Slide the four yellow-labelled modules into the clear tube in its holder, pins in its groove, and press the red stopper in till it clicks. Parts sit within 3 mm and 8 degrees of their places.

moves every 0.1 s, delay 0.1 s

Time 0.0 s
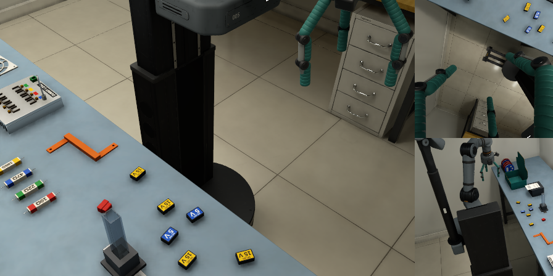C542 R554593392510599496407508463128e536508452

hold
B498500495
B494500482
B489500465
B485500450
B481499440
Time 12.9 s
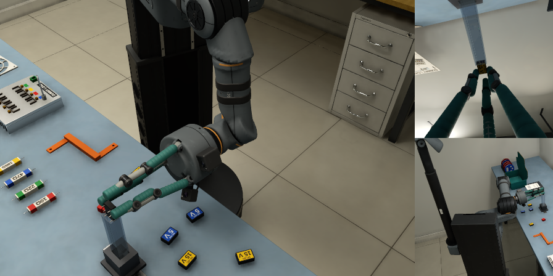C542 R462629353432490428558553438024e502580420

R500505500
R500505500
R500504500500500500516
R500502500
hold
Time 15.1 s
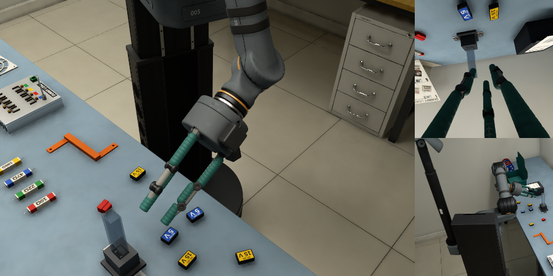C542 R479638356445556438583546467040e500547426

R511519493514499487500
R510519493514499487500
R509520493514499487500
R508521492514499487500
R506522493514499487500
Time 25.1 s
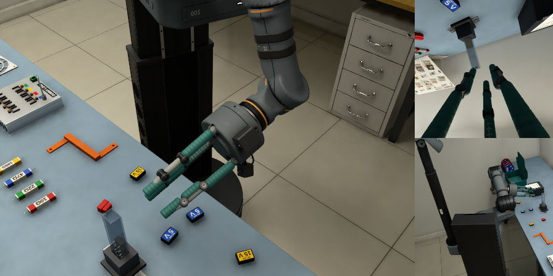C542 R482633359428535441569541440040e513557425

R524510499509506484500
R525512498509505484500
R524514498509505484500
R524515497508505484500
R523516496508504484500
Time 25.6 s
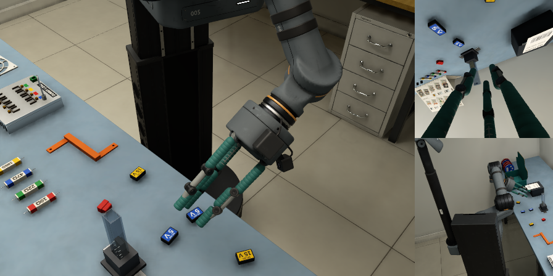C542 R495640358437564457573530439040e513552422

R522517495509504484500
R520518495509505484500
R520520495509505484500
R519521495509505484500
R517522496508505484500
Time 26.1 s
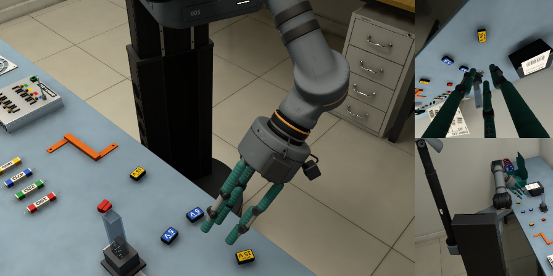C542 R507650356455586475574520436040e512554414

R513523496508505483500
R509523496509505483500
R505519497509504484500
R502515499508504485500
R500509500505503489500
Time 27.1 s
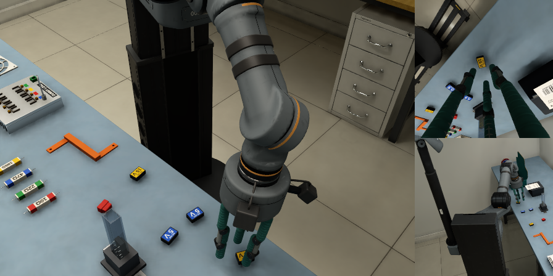C542 R512662354487599496571507430040e501561405

hold
R500505501
R500510501
R500513501500499500500
R501514500e499513500
R501512500
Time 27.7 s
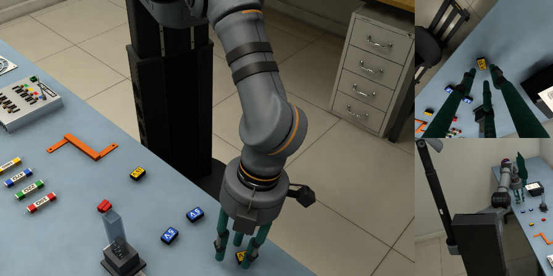C542 R512666354487599496572507431040e501565404

R500509500
hold
R500501500
R500500500500500500460
hold
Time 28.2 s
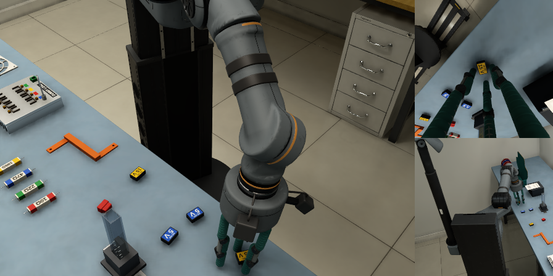C542 R512670354487599496572507431040e502567404

hold
hold
hold
hold
hold
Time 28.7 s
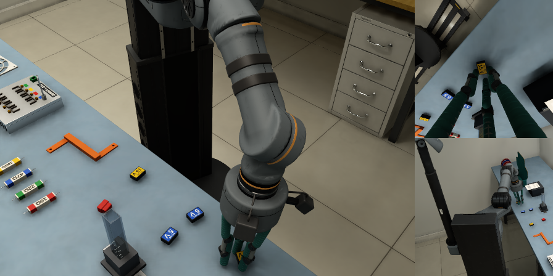C542 R512670354487599496572507431024e502567404

hold
hold
hold
R500496500498499504500
R499490500496498508500
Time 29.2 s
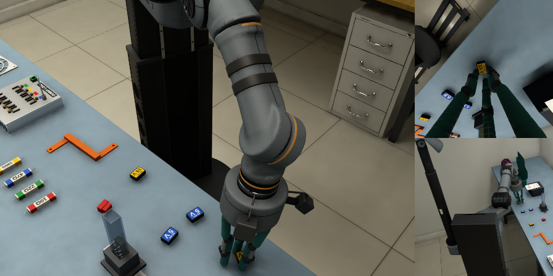C542 R512670354486599496572507431024e502566404

R498482501493496512500
R496475501492495515500
R494469501491495517500
R490468500491496517500
R487469500490495517500
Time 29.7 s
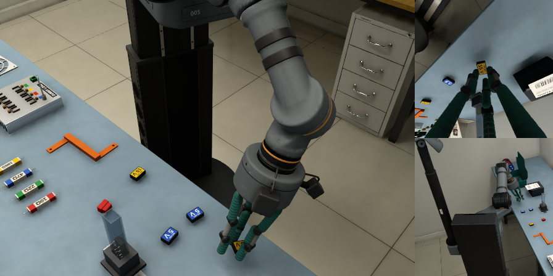C542 R510657354464591479575515435024e510557412

R484470500490495517500
R483471500491495518500
R481473501491496518500
R480475500490495517500
R477476500490495517500
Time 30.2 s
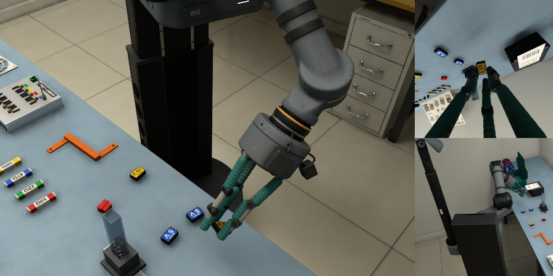C542 R500641354442570460575527439024e514552420

R475478501491496517500
R475479500491496518500
R474481500491495518500
R472483500490495517500
R471485500490495517500
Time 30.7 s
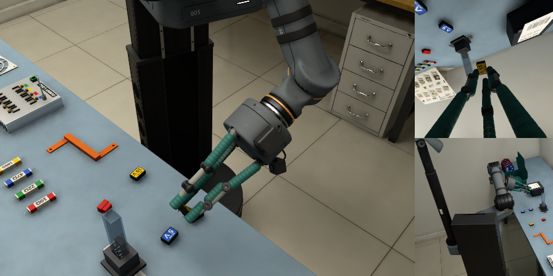C542 R487630354429541443570538440024e513554423

R471487500491495517500
R470489500491495517500
R469491500490496517500
R470495500490495517500
R473500500491495516500
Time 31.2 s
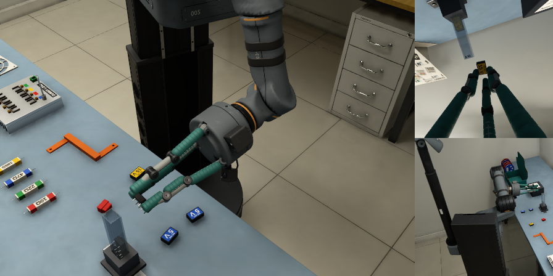C542 R471623354428507431563548438024e509566421

R479504501492496513500
R485505501494498509500
R491504500497499506500
R496503500
hold
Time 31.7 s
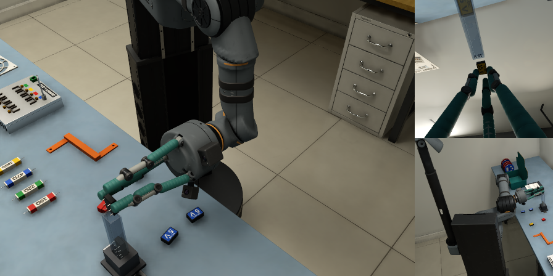C542 R462625353432486428557552436024e504578417

R499500500500500500500
hold
hold
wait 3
R500501500
R500503500500500501500
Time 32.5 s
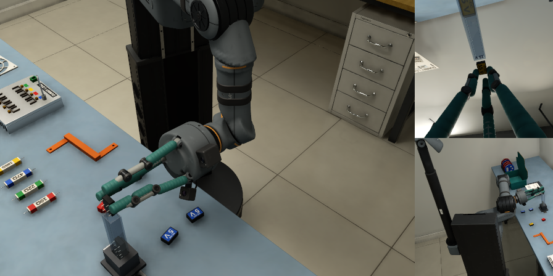C542 R462625353432486428557552436024e504578417

R500504500
R500505500
R501505500
R501504500
R500504500
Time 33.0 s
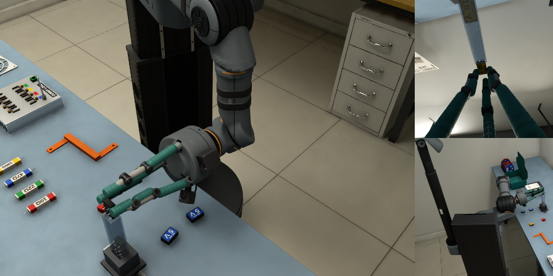C542 R462628354432485428557552436024e504581417

R500505500
R500500499
hold
hold
hold
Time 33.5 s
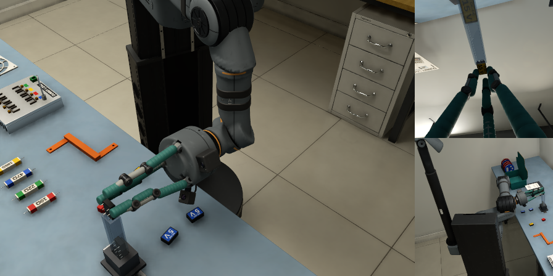C542 R462628353432485428557552436024e504581417

hold
hold
R501500500
R502499501
R502500502
R501502501499500500500
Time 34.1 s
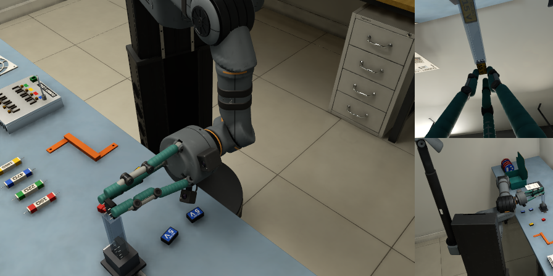C542 R462628354433485428557552437024e505581417

R500504500
R499505500
R500505500
R500505500
R500505500
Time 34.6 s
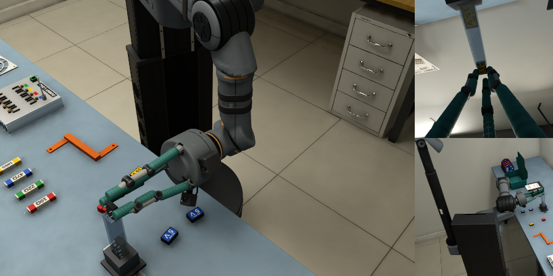C542 R462630354433485428557552436024e505584417

R500505500
R500504500500500500516
hold
hold
hold
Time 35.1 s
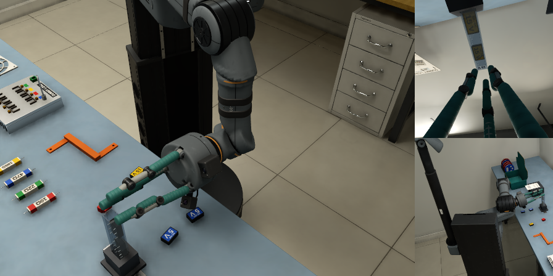C542 R462632354433484428557552436039e505585417

hold
hold
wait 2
R501499503504500498500
R503498507507499494500
R506497514510499491500
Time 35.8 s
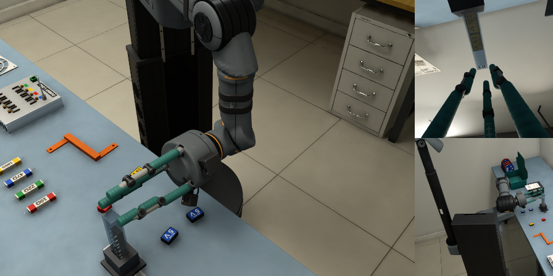C542 R463631355433491427559553439040e506580418

R507498521513499489500
R507500526515499487500
R504503529515499487500
R502506530515500487500
R500508529516500488500
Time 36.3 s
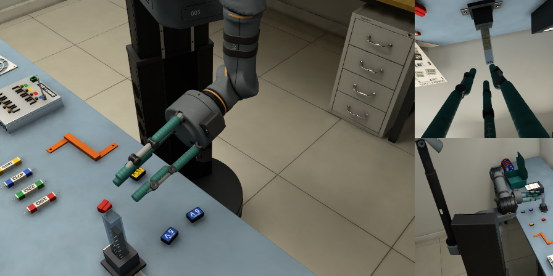C542 R466632369437525427573552456040e507555429

R498510528516499487500
R497512528515499487500
R496513528515500487500
R495515526516500488500
R494517524516499487500
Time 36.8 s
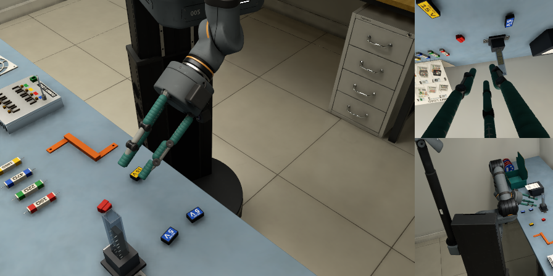C542 R464638385448559438585545471040e496537437

R493518524516499487500
R492519523516499487500
R492521522515499487500
R492523521515498487500
R492524518515498487500
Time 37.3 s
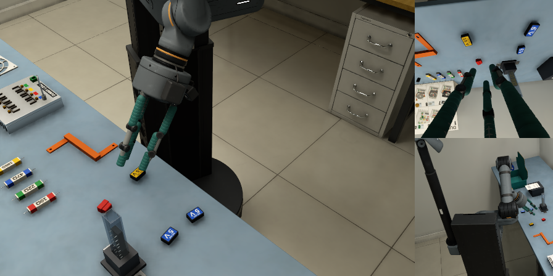C542 R460650398466584458594530485040e479530439

R493524515516499487500
R494524511516499487500
R496521506515498487500
R497516503514498488500
R499509501510499492500
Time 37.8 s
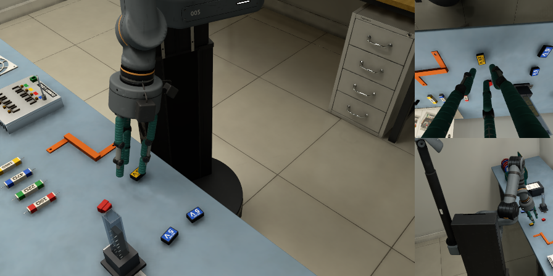C542 R457661403488598484599511493040e463531428

R501505500505500496500
hold
hold
R499499500500500500500
hold
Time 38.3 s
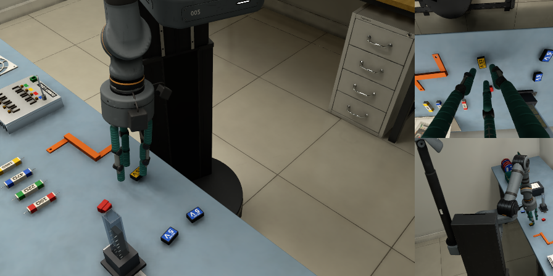C542 R457662403492599488600507494040e461532425

hold
hold
hold
R499505500500501500500
R499510500500502500500
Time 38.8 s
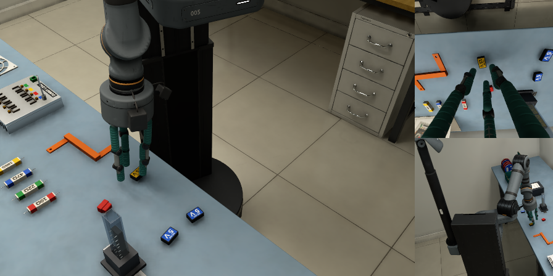C542 R457663403492599488600507493040e461532424

R500513500
R500513499500501500500
R500512500
R500509500
hold
